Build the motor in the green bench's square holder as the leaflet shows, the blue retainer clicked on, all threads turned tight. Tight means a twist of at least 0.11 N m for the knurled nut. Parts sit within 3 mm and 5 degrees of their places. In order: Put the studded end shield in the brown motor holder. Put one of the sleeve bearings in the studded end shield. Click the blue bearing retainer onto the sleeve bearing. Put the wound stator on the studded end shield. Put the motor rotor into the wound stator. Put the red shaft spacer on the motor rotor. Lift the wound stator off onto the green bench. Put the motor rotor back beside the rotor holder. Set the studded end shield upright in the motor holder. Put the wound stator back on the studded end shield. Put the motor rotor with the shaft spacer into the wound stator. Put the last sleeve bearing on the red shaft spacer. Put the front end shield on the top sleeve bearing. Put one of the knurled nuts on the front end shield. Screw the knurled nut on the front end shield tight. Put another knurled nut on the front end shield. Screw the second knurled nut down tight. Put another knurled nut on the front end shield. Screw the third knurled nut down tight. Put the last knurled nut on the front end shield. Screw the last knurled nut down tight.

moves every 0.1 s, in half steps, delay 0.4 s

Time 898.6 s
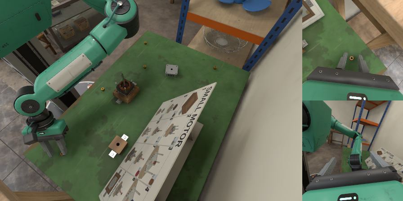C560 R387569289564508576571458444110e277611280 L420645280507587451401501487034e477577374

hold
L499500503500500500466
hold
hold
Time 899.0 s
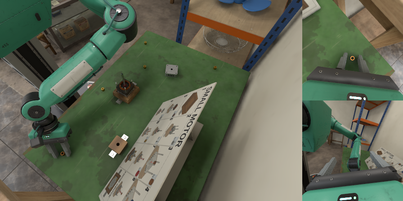C560 R387569289564508576571458444110e277611280 L420650280508587451401502487034e476579374

hold
hold
hold
L507478508
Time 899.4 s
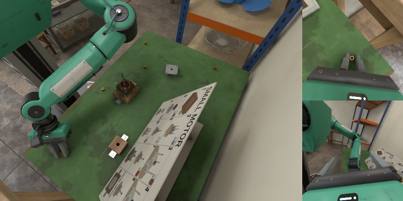C560 R387569289564508576571458444110e277611280 L419650280508587451401501487013e476579374

L515456518500496500500
L531440542500492500500e537460530
L547440564500490500500e551458550
L561442579500488500500e556460565
L564446584500488500500e555464574
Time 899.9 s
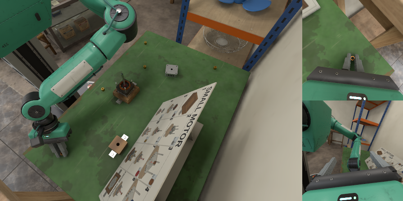C560 R387569289564508576571458444110e277611280 L421647280508587451401502486013e478577375

L565448586500488500500e553464581
L566448588500486500500e548464585
L566448589500486500500e544462591
L566448589502486499500e538464593
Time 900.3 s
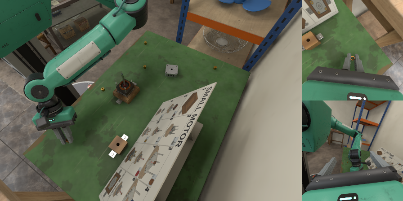C560 R387569289564508576571458444110e277611280 L431636293512587452402501479013e490569388

L566448588502486499500e536462600
L566450588500488500500e530460606
L566448588500488500500e522460609
L566448589500486500500e517462612
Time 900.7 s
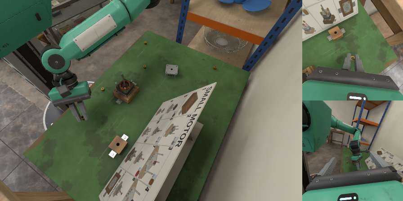C560 R387569289564508576571458444110e277611280 L445625311516586453405501470013e500561407

Re498498501 L566450589500486500500e508466616
L566456588500488500500e500470618
L559474579502492499500
L547496564502494499500
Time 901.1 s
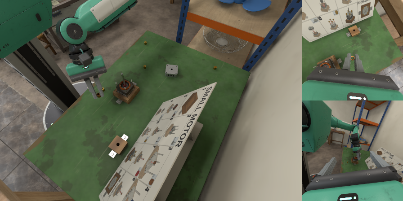C560 R387569289564508576571458444110e277611280 L459615328520587454408501461013e505553429

L526518540
L510530516
L501524502
hold
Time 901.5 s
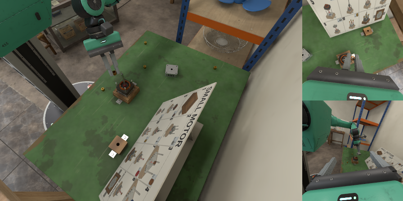C560 R387569289564508576571458444110e277611280 L472608345524587456411501454013e504549452

hold
hold
hold
L499498503
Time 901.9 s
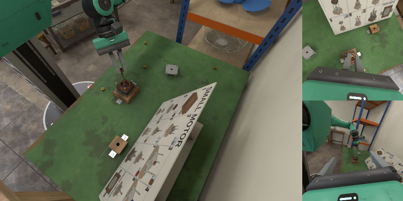C560 R387569289564508576571458444110e277610280 L474612348524587457411502454013e504552454

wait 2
L499500503
L496504501
L496508501498500501500
L497508503
L499508503
L499508503
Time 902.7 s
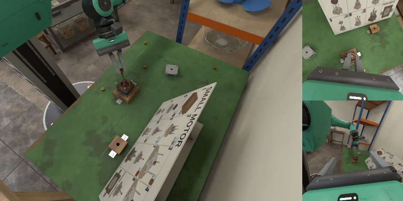C560 R387569289564508576571458444110e277610280 L474613348524587457411502454013e504553454

L499510503
L499510503
L501508502
L501508502e500496494
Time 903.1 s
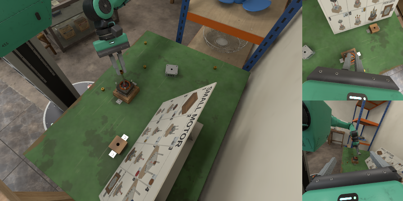C560 R387569289564508576571458444110e277610280 L474615348524587456411501454013e504554454

Re504506492 L499506503e501496496
Le499502498
hold
hold
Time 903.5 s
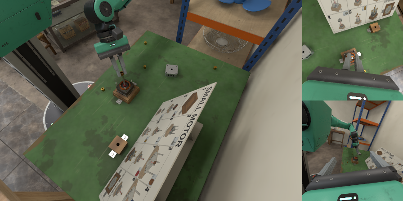C560 R387569289564508576571458444110e277611280 L474617348524587456411501454013e504555454

hold
hold
L499512503
L499524503
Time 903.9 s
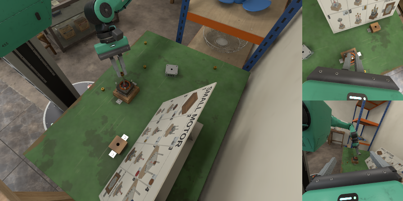C560 R387569289564508576571458444110e277611280 L474617348524587456411501454013e504555453

L499530503
L499528503
L499530503
L499530503
L499530503e500510494
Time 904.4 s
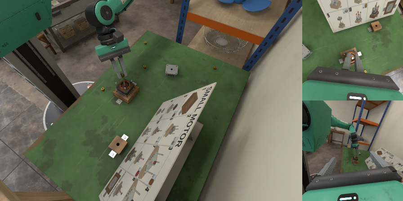C560 R387569289564508576571458444110e277611280 L474621348524587456411501454013e504558453

L499528503e500510494
L500526500
L499524503
L499514503
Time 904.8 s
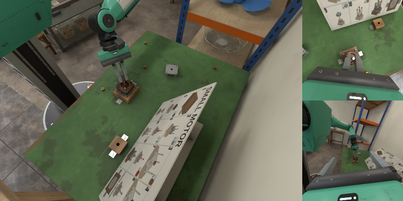C560 R387569289564508576571458444110e277611280 L474627348524587456411501454013e504562453

hold
hold
L499498503500500500510
L499498503500500500508
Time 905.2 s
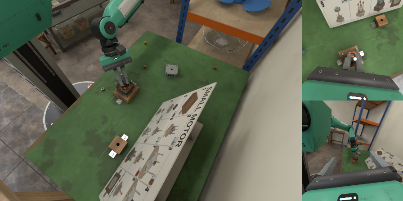C560 R387569289564508576571458444110e277611280 L474633348524587456411501454013e504564452

hold
hold
hold
hold
hold
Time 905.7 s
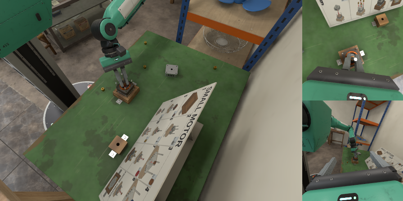C560 R387569289564508576571458444110e277611280 L474633348524587456411501454013e504564452

hold
L501474502
L501446502
L500426500
L498420501e502450499
L499414503e503442501
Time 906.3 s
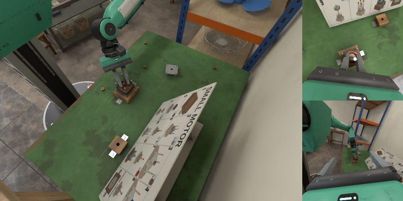C560 R387569289564508576571458444110e277611280 L474632348524587456411501454021e504564453

L504420505500498500500
L530450521500484500500
L560486539501466502500
L584518554501454502500e490512550
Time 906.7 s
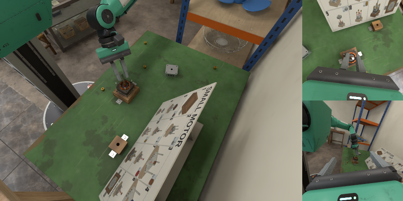C560 R387569289564508576571458444110e277611280 L474618348524587456411501454021e504554454

L592538560501450502540e490516550
Re502500499 L593548561501450502540e488522544
L590550560500450500540e488524540
L588552561500448500533e489524531
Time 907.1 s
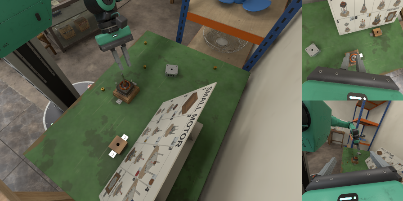C560 R387569289564508576571458444110e277611280 L482609353530587461420501440021e503551461

L588550561501448502500e491522522
L588552559501450502500e493520515
L585556558502452499500
L572556550502464499500
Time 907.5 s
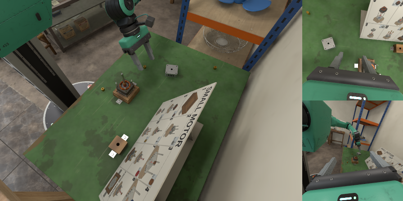C560 R387569289564508576571458444110e277611280 L502620365541587473446500416079e500556470

L556558540500478500500
L534550524
L515538514
L504520505
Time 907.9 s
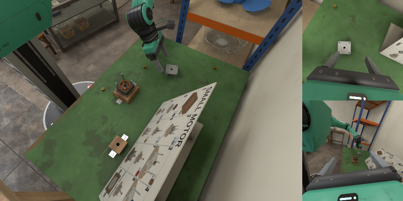C560 R387569289564508576571458444110e277611280 L520631376546588490479500402084e499561473

hold
hold
hold
hold
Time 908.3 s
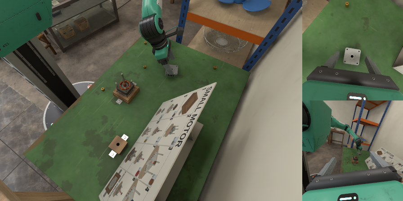C560 R387569289564508576571458444110e277611280 L527641381547588492485499401084e498564474

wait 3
L499518498501500502500
L501536497501498504500e506510481
L502540499501498504500
L500528500
L496516501
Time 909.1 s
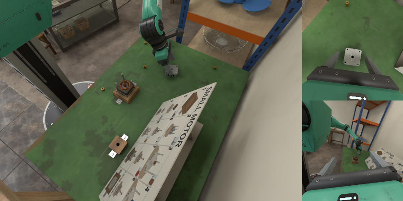C560 R387569289564508576571458444110e277611280 L527641381547588492485499401084e498565473

hold
hold
L501498502500502500460
L501500502500502500460
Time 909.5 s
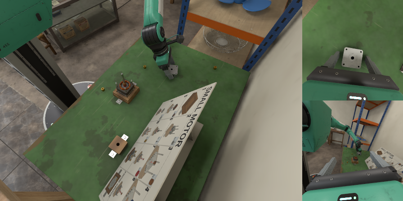C560 R387569289564508576571458444110e277611280 L527649380545589493486500401084e499567471

L499500503500500500460
L498498501500500500460
L498498501500500500490
L498498501500500500490
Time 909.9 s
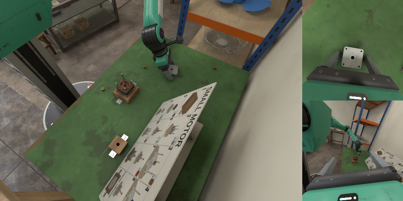C560 R387569289564508576571458444110e277611280 L527649380545589493485500401058e499567471

L499498503500500500490
hold
hold
hold
hold
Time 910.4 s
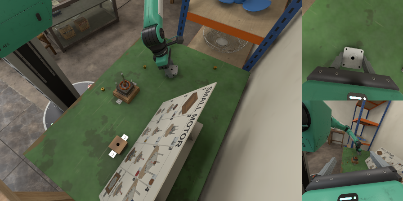C560 R387569289564508576571458444110e277611280 L527649380545589493485500401058e499567471

L493478498
L485458493500504500500
L466442480500510500500
L447438467500516500500
L433436457500518500500e510476480
L425438454500518500500e513474470
L421440453500518500500e514480466
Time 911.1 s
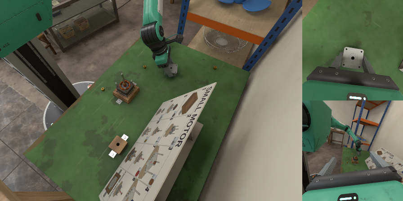C560 R387569289564508576571458444110e277611280 L524642378545589492482500402058e499565472

L419440454500520500500e513482458
L421440453498520501500e513478458
L421440453498518501500e514476447
L419442454500518500500
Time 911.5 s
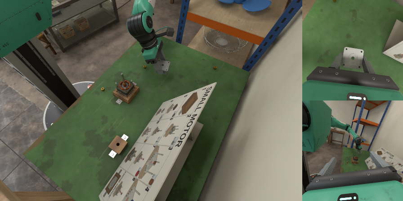C560 R387569289564508576571458444110e277611280 L511631370544589487471500404058e501560467

L419442454500518500500
L420442451500518500500
L421452453500518500500
L435484465e507494434
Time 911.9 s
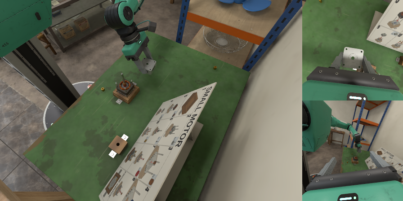C560 R387570289564508576571458444110e277612280 L494619361542589480458500409058e504556456

L457516479e504508454
L480534490e502516476
L493534498
L499520503
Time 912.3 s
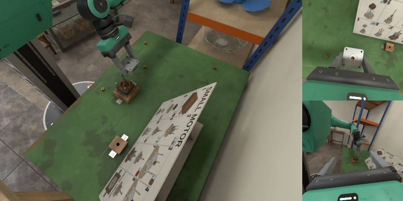C560 R387569289564508576571458444110e277612280 L477609351539589476447500415058e505552442

hold
hold
hold
hold
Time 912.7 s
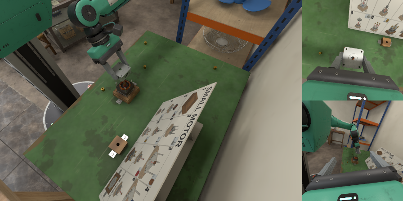C560 R387569289564508576571458444110e277611280 L474616349539589476447500415058e505555438

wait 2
L501500504500502500500
L503504503
L501508504501502502500
L501510504
L499510504
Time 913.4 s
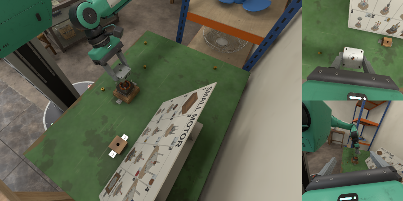C560 R387569289564508576571458444110e277611280 L474616349539589475446500416058e505555438

L499508503
L499508503
L501508502
L501510502
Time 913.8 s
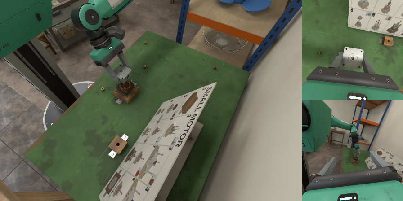C560 R387569289564508576571458444110e277611280 L474618349538589476446500416058e505557439

L499510503
L499510503
L499508503
L499508503
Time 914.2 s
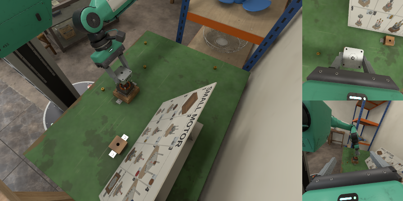C560 R387569289564508576571458444110e277611280 L474620349538589475446500416058e505558439

L499510503
L499510504
L499510504
L501510502
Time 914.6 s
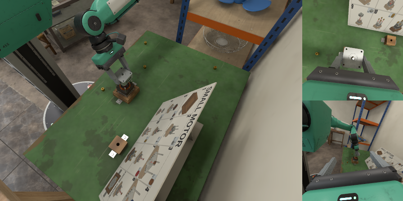C560 R387569289564508576571458444110e277611280 L474623349538589475446500416058e505560439

L501510502
L499508503
L499508503
L499508503
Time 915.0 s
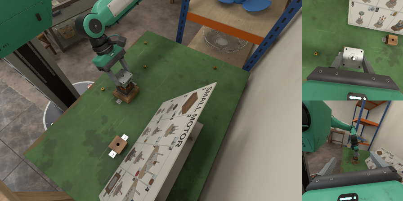C560 R387569289564508576571458444110e277611280 L474625349538589475446500416058e505561439

L499510503
L499510503
L499510503
L499508503e499502498
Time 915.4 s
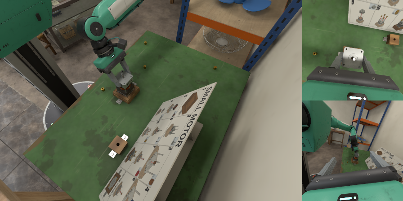C560 R387569289564508576571458444110e277611280 L474627349538589475446500416058e505563439

L499510503e499502496
L499510503e499502498
L499510503
L501508502
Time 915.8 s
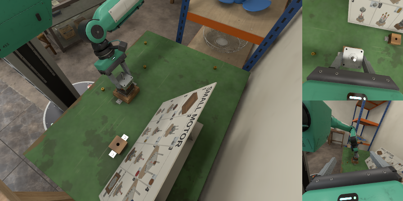C560 R387569289564508576571458444110e277611280 L474630349538589475446500416058e505564439

L501508502
L499508503
L499510503
L499508503
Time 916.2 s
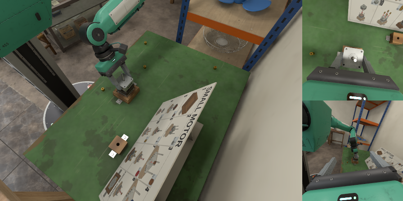C560 R387569289564508576571458444110e277611280 L474632349538589475446500416058e504565438

hold
hold
L499500503500500500512
hold
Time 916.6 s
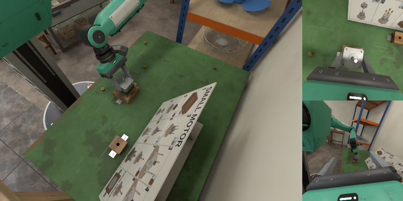C560 R387569289564508576571458444110e277611280 L474634349538589475446500416058e504566438

hold
hold
hold
hold
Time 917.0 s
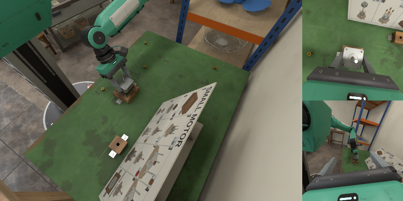C560 R387569289564508576571458444110e277611280 L474635349538589476446500416070e504566438

L501472502
L501444502
L499424503e505454502
L499418503e506446504
L499414504
L501422515501498504500
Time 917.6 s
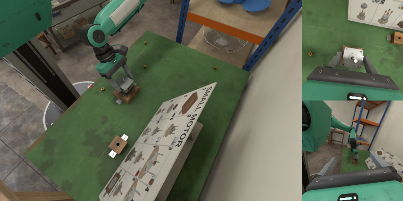C560 R387569289564508576571458444110e277611280 L474627349538589475446500416070e505564439

L501456552506494513500
L504496592512490521464
L511526613513488527500e484506613
L523538611514488529500e475512620
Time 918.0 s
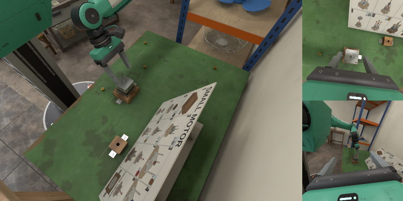C560 R387569289564508576571458444110e277611280 L474613350537590476446500416070e505554441

L540542598514488529500e470512611
L557544586514486529500e469510595
L564556571513488527500
L562566557512490523500
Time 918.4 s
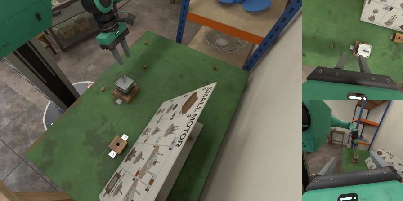C560 R387569289564508576571458444110e277611280 L477616370522597487453499412034e502554462

L543580540509494514500
L524580521504496505500
L508568510
L501546504
